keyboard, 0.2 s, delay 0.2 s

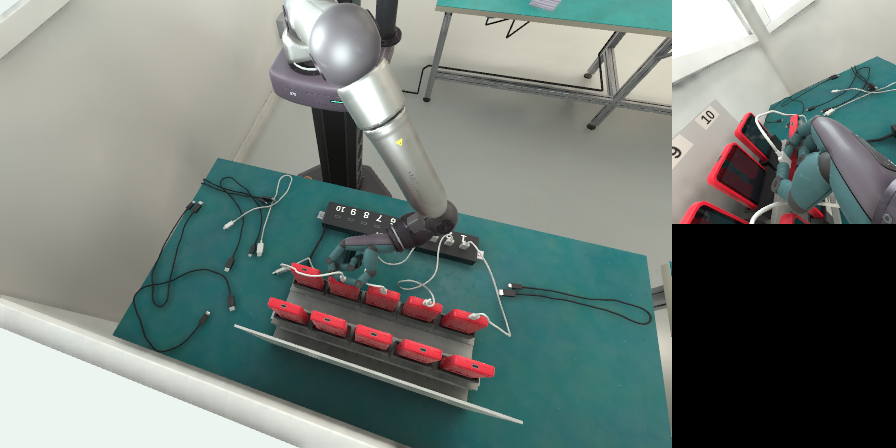R -25 613 173, -46 38 -80, -87 1 50, 0, tips 19 36 105, 18 56 108, 6 46 63, -11 43 56, -22 41 51. Base. Camera 754, -5 89 45, 100 6 0

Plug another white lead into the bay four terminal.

> thumb -2 -16 8 index -4 18 9 middle 0 -1 6 ring 1 -4 4 little 1 -1 3
